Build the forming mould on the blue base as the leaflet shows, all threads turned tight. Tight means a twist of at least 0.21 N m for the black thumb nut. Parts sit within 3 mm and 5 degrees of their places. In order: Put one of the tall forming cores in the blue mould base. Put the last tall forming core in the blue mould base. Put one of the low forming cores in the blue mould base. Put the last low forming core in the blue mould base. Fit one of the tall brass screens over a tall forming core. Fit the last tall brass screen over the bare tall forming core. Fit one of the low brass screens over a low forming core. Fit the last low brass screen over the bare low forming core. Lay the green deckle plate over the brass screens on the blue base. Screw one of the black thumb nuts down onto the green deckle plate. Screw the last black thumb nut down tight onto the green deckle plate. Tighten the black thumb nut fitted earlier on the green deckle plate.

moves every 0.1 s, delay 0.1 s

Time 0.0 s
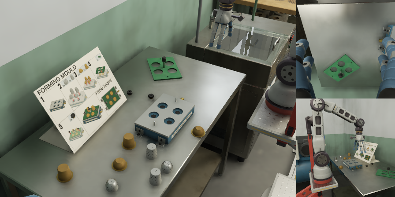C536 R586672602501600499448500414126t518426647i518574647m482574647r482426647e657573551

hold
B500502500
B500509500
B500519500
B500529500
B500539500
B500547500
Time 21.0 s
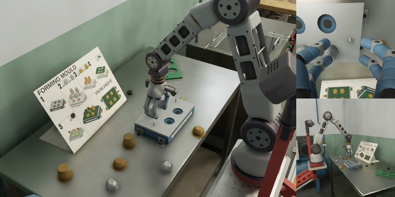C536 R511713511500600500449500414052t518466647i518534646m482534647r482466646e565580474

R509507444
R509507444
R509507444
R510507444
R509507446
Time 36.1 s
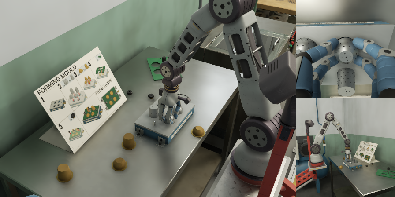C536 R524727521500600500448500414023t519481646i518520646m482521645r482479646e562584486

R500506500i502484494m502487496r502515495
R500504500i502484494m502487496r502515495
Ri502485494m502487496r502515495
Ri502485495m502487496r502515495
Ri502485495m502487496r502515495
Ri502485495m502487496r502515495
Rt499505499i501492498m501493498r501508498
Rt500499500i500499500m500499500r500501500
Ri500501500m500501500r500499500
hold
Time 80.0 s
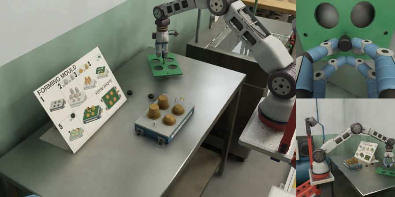C536 R518719650500600500518500402018t518482646i518516646m482506644r482495644e580620589

R499462460500509500500t500519491i500473486m500479488r500521488
R499473450500511500500t500521490i500470484m500476486r500523486
R498484445500512500500
R499490442499512499500t500522490i500469484m500476486r500524486
R498493442499512499500
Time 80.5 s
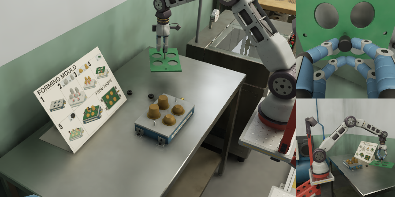C536 R517702627499600501500501400017t518483646i518516646m482505643r482495644e586601571

R498494442499512500500
R498493441500512500500
R499494441500512500500
R499494441499512500500
R499494442499512500500
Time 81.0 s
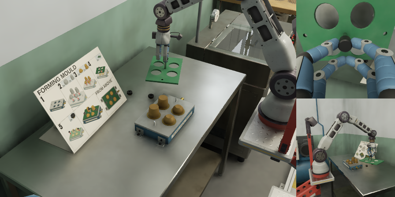C536 R517699598500600501479501402017t519483646i518516646m482506644r482496644e591590555

R498494442499512500500
R498494442499512500500
R498494442499512500500
R498494442499512500500
R498494441499511500500
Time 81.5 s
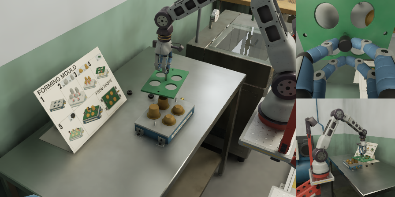C536 R517696569500600500459500409017t519483646i518516646m482506644r482496644e595585541

R498496442499510500500
R499499444500507500500
R499505450500504499500
R499510462
R499515479
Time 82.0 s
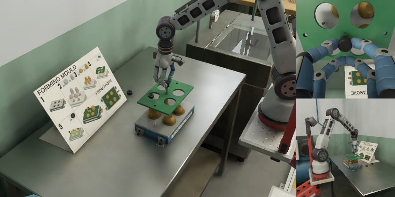C536 R517697541500600501448501415017t519483646i518516646m482506644r482496644e596583531

R500513492
R500507498499500500500
hold
R500499501
hold
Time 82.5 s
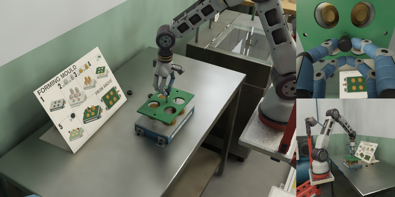C536 R517701538500600500448500415017t519483646i518516646m482506644r482496644e595584531

hold
R500501500
R500504499500499501500
R500505499
R501505499500500501500
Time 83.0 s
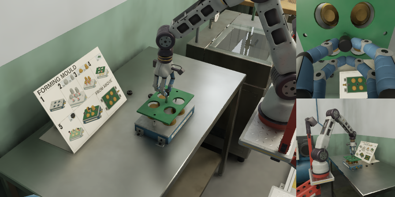C536 R517703538499600500448500414017t519483646i518516646m482506644r482496644e594584531

R501505500501500501500
R501505500
R500505500
R500506500
R500505500
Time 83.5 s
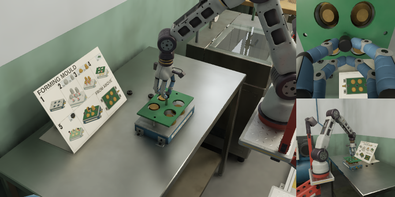C536 R517706538498600501448500414017t519483646i518516646m482506644r482496644e593585530

R500505500500500501500
R500505500
R500506500
R500506500
R500505500
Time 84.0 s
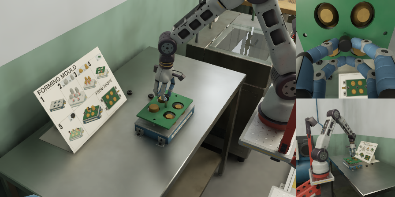C536 R517709538497600501448500414017t519483646i518516646m482506644r482496644e592586531

R500505500
R500505500
R500505500
R500505500
R500505500
